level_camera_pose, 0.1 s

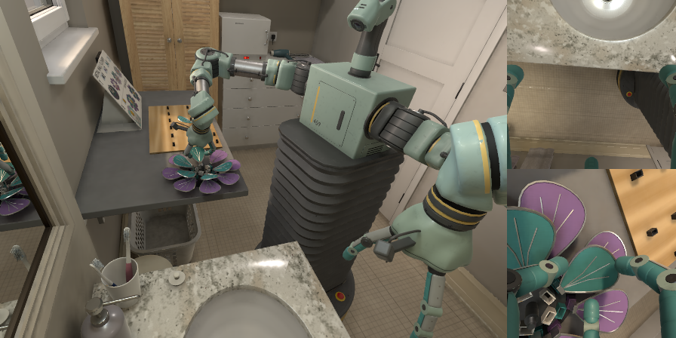R -168 564 896, -18 88 45, 61 -26 75, 55, tips 0 -35 146, 31 18 147, -31 18 147. L 263 369 243, 0 100 0, -79 0 61, 142, tips 0 82 147, 71 -41 147, -71 -41 147. Base. Camera 645, 5 58 81, 100 -9 0
R458641474482588545561474575055t500500500i500500500m500500500 L566592311500600500421500561142t500500500i500500500m500500500 B500500500

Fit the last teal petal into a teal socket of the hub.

R458631475481588543559475577055t500499501m500501500
